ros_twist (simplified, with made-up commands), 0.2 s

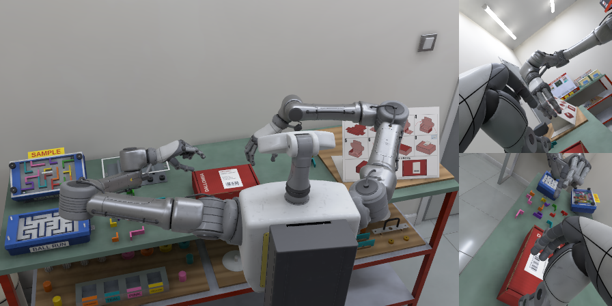R 523 0 206, -7 0 -100, -8 100 0, 64, tips 12 11 134, 25 91 136, 6 91 136, -11 92 132. L 486 254 240, 9 -78 -62, -7 61 -79, 31, tips 13 -18 134, 16 -84 135, 7 -47 80, -11 -43 71. Base. Camera -941 320 1274, 81 -11 -57, -12 -99 1

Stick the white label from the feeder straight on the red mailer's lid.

finished: true
